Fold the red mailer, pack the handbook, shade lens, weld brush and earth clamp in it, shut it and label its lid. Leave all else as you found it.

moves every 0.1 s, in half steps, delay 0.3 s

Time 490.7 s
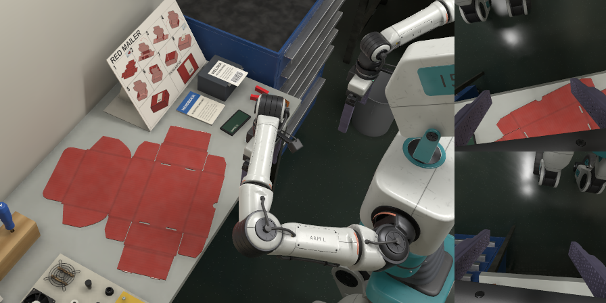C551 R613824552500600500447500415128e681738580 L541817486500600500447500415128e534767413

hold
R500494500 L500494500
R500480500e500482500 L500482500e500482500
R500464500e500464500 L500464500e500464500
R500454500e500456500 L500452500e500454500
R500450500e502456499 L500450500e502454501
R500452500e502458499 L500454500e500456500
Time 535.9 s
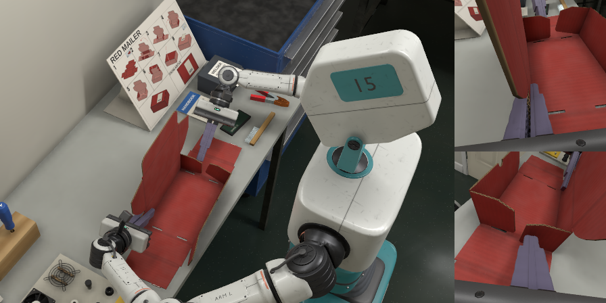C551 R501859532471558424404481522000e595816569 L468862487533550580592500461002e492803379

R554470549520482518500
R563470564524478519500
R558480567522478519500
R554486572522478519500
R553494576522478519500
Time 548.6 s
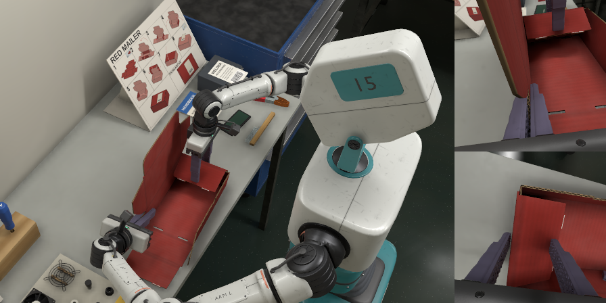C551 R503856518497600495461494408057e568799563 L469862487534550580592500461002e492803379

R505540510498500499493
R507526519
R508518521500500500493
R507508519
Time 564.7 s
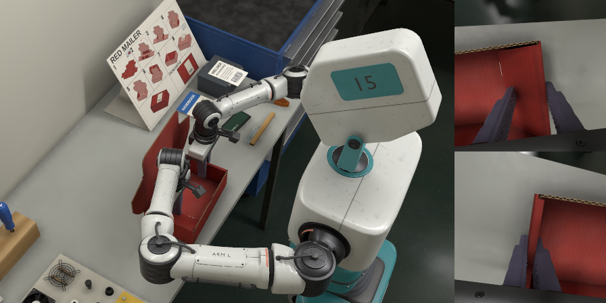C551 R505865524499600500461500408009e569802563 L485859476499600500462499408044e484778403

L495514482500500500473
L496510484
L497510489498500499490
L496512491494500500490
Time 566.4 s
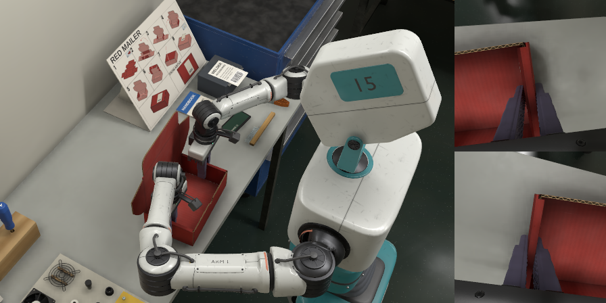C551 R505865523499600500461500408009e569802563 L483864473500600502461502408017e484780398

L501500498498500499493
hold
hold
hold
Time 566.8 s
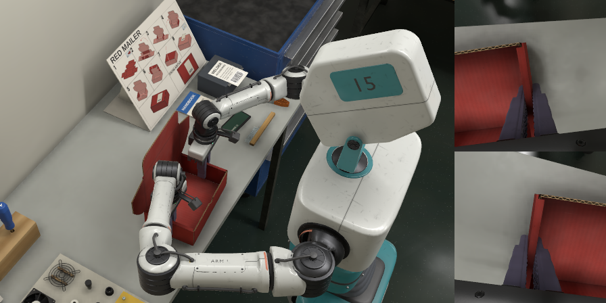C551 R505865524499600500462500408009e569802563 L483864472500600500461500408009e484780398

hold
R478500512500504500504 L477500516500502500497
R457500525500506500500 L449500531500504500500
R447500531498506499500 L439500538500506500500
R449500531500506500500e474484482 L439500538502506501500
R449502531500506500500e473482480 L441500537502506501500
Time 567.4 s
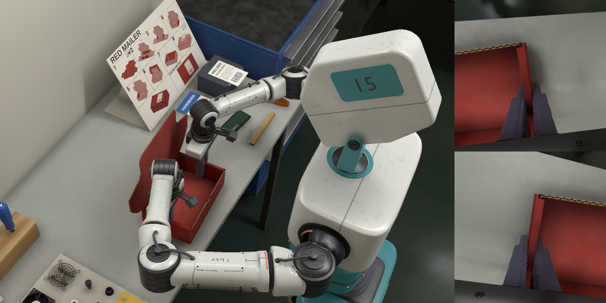C551 R502865525499600500460500408009e568802562 L479863474500600500460500408008e484780400

R452502528500506500500 L444502534
R470502516 L464510523501504502500
R490502505 L487522509
R500500500500502500500 L499532502
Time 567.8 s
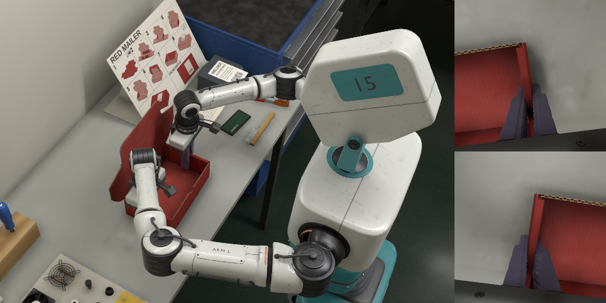C551 R491865532500600500457500410009e562799558 L466864482501600500457500410008e485781410

R501500498 L500540500500500500504
L501542498
hold
hold
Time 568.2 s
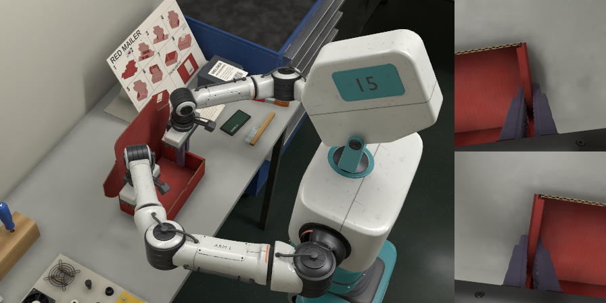C551 R488865534499600501455500411009e560798556 L463864484500600500455500411009e486782414

hold
hold
hold
hold
L502534499
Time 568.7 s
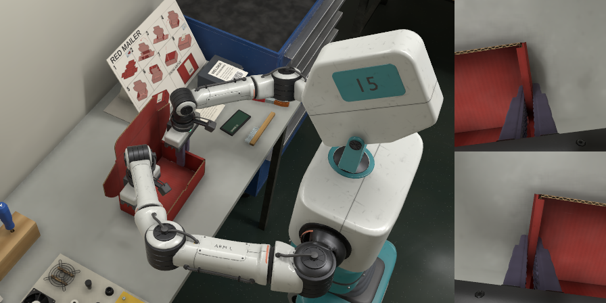C551 R488865534499600501455500411009e560798556 L463864484499600500455500410009e486782414

hold
hold
R499502498498500499523 L502534499499500496523
hold
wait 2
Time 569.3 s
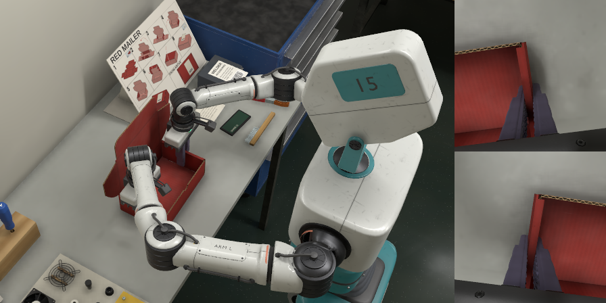C551 R489865534499600501455500411009e560798556 L463865484499600501455500410009e486783414

hold
hold
R499482502504500499500 L501480498495498503500
R498452499510500495500 L500442500490500505500
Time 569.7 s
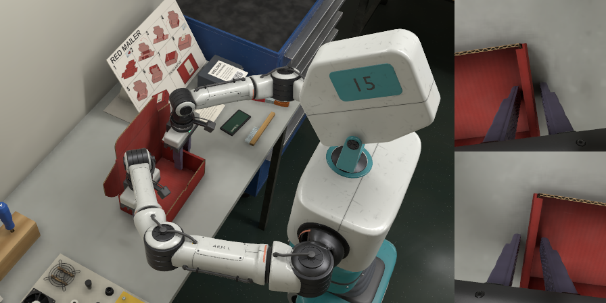C551 R488865534500600500455500411032e560798556 L464869484500600500455500411032e486784414

R499428498512500493500 L499410502488500507500
R499420498514500494500 L501404502486500506500
R499438498512500493500 L501426502488500505500
R500472500 L500466500493500502500
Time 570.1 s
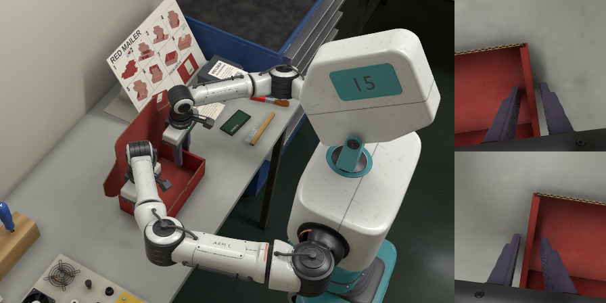C551 R488858534502600505455505411032e559795555 L464860484498600496456495411032e486781415

L499494498
hold
hold
hold
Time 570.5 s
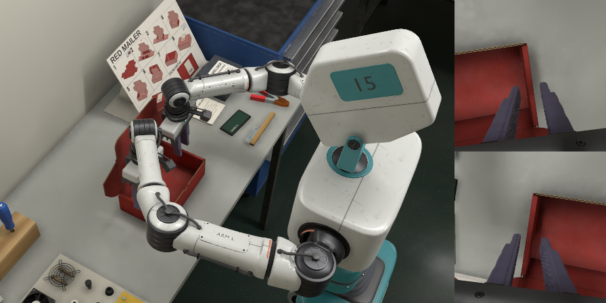C551 R488848533505599511456512411032e554789552 L464848484495599489456488411032e487773419

R500502500500500500468 L500502500500500500468
hold
R500500500
hold
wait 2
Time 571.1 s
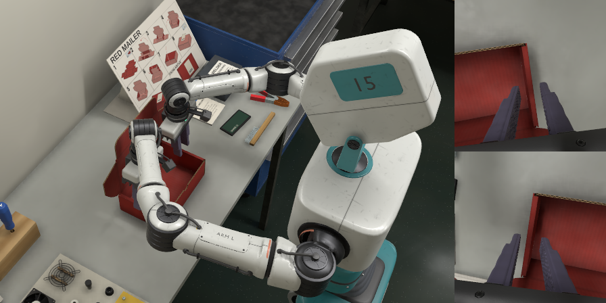C551 R488848533505599511456512411031e554789552 L464848484495599489456488411032e487773420

R500502500 L500502500
R500512500 L500512500
R500524500 L500524500
R500528500 L500528500
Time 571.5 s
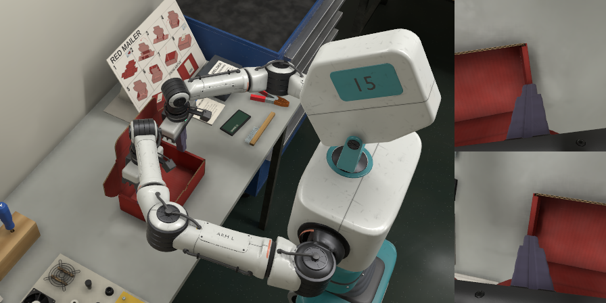C551 R488848533505599511456512411000e554789552 L464848484495599489456488411000e487773420

R498526499 L500530500
R500528500 L498530499
hold
hold
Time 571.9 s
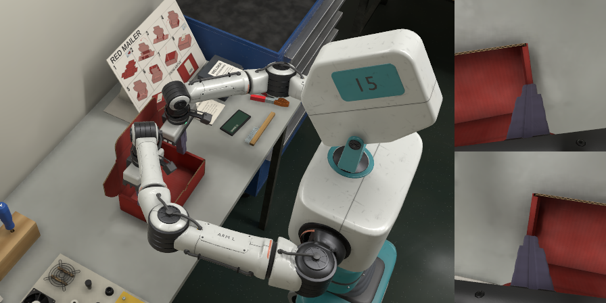C551 R488850533504599511456512411000e555790552 L464850484494599489456488411000e487774420

R511492514498500499540 L496492486501498498540
R525464528498500499540e524478538 L491460474501494498540
R543460546497500503540e547482560 L491450472504482499540
R560476557496498505540 L498466477506470500540
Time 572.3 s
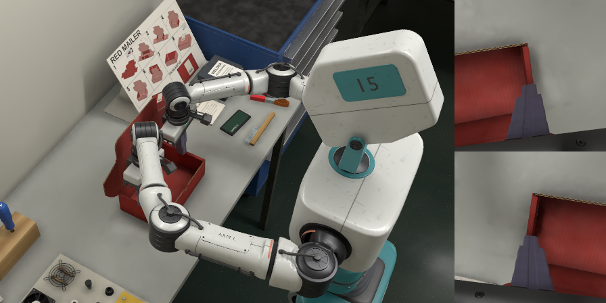C551 R488851533504599512456512411000e555790552 L464851484494599489456488411000e487775420

R558496573496498507540 L496484478504464499524
R542504583496498505540 L493488475505464497500
R520504589496498505540 L492486471507464498500
R498504591498498506536 L493486467506464500500e497486462
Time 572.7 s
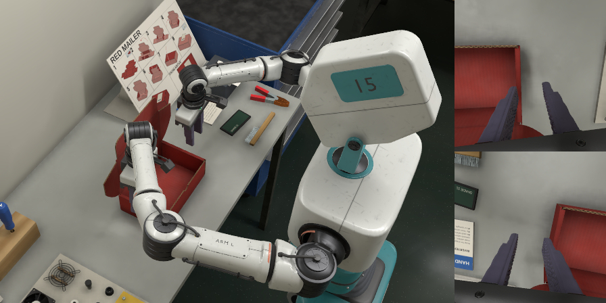C551 R499845544501600510456509411050e564788563 L463843478496600491471491405045e486771413

R489504595498498506500e525492516 L493486467504464499500
R489504597498500508500e519486514 L492486469505464497500
R489502597498500508500e516492509 L491486474507464498500
R489506595498498508500e507494506 L485490479506464500500
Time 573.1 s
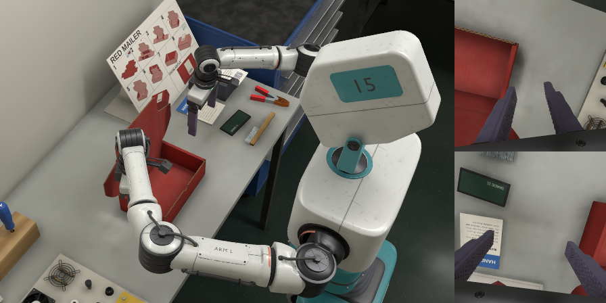C551 R502846564496600507457505410115e577789572 L461840472499600495498495400045e485769405

R493510594e502498501 L481490488506464500500
R499512589501500504500e498500499 L481492494505464497500
R501508554e500498500 L477494502505464497500
L472496509506464500500
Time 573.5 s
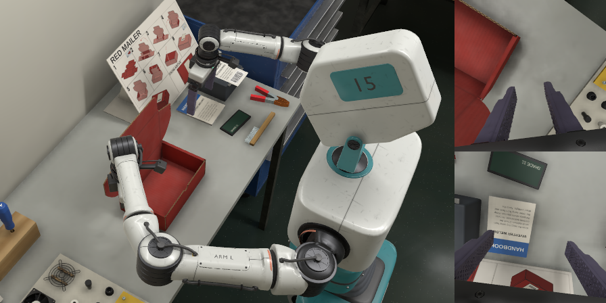C551 R499846585492600504458500409115e580787574 L458837467500600500526500403045e485767397

L469496512506464500500
L469496514506464500500
L468496516506464500500
L468496516506464500500
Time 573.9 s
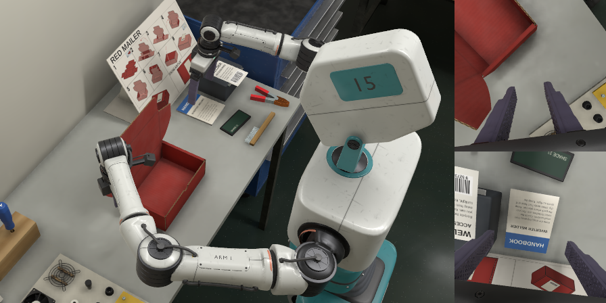C551 R500848594490599504458500409115e579787574 L453836468501600505551504414045e485767396

L466496515506464500500
L466498515506464500500
L468498516506466500500
L471496514504468499500
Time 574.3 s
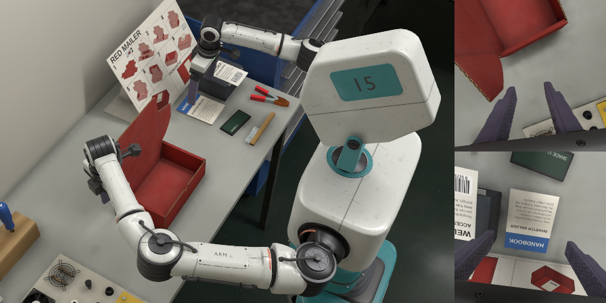C551 R500848594490599505458500409115e579787574 L446835471500600509573506432045e485768400

L483498510504480501500
L494500505501492502500
R500500500 L498500499
hold
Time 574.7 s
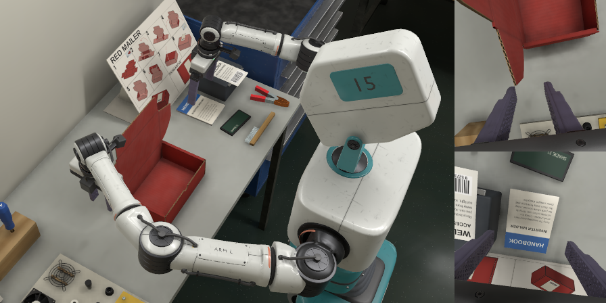C551 R500848594490599505458500409115e579787574 L439834474498599513588508452045e485768404

hold
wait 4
R497536489496502493500
R494570479493504488500
R492580477493504488500 L498500499
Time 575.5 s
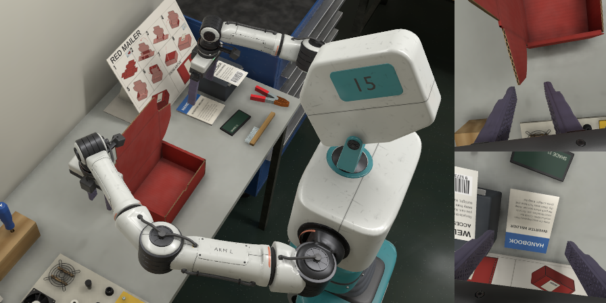C551 R500848594490599505458500409115e579787574 L439834474497599513588509454045e485768404

R494568484496504491500
R498554491500502494500
R499538496
R496522493
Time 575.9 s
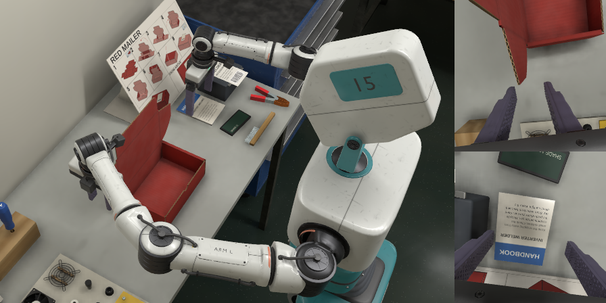C551 R498859591497600501456499410115e573791569 L439834474497599513588509454045e485768404

R493506488
R490504483
R493502488498500501506
R497490495498500501500
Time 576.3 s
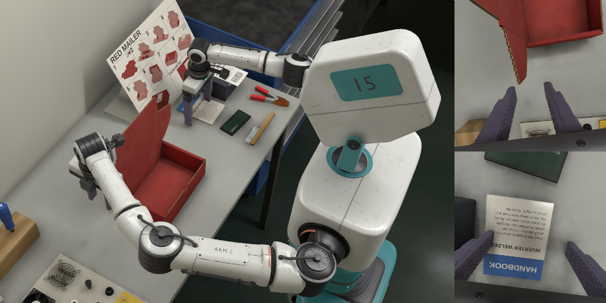C551 R498868589500600501455501411116e569794566 L439834474497599513588509454045e485768404

R504478507
R510476522
R515484527 L500500500
R511492520
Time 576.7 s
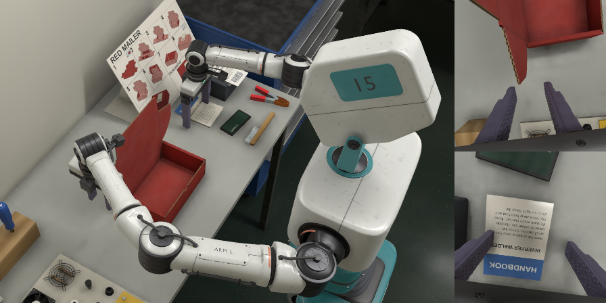C551 R497867587500600500455500411115e569794565 L439834474497599513588509454045e485768404

hold
hold
hold
hold
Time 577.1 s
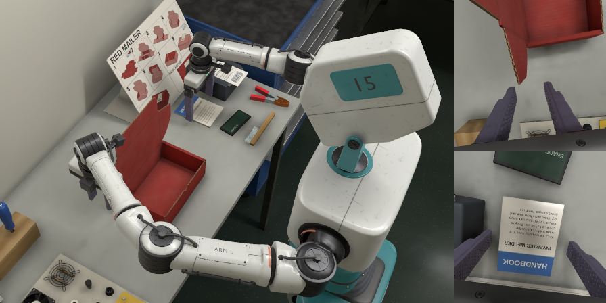C551 R499864592500600500455500411122e570792567 L439834474497599513588509454045e485768404

hold
R499510502500496500500
R499520504500492500500
R501526502
R500526500
R500516500
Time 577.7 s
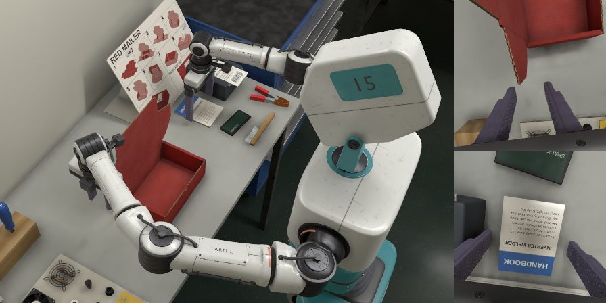C551 R499864592500600500456500410122e570793567 L439834474497599513588509454045e485768404

hold
hold
R500500500500500500496
hold
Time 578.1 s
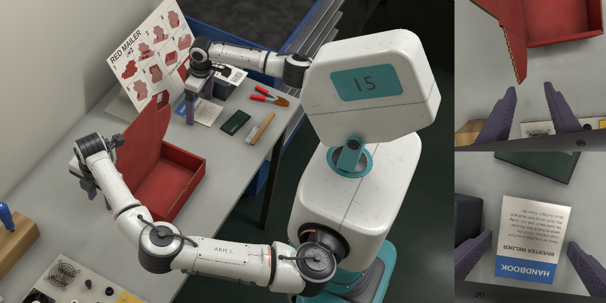C551 R499869592500600500458500409122e569794566 L439834474497599513588509454045e485768404

hold
R500500500500500500496
hold
R500500500500500500496
hold
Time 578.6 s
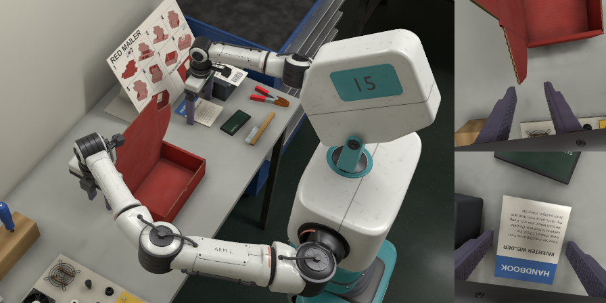C551 R499869592500600500458500409118e569795566 L439834474497599513588509454045e485768404

R500500500500500500496
hold
R500500500500500500496
hold
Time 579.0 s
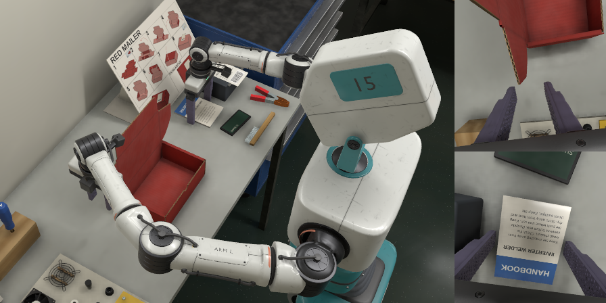C551 R499869592500600500458500409110e569795566 L439834474497599513588509454045e485768404

R500500500500500500496
hold
R500500500500500500496
hold
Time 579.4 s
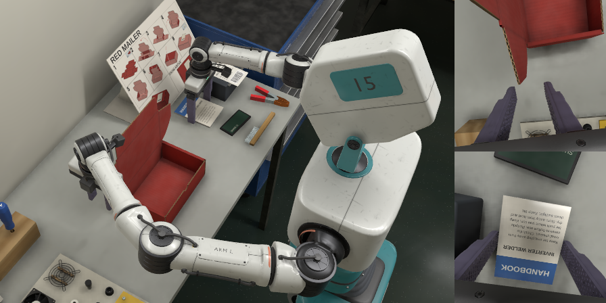C551 R499869592500600500458500409102e569795566 L439834474497599513588509454045e485768404

R500500500500500500496
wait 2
R500466500
R499432496e510464517
R496410486e508456517
R498410472500502500500
R506424450
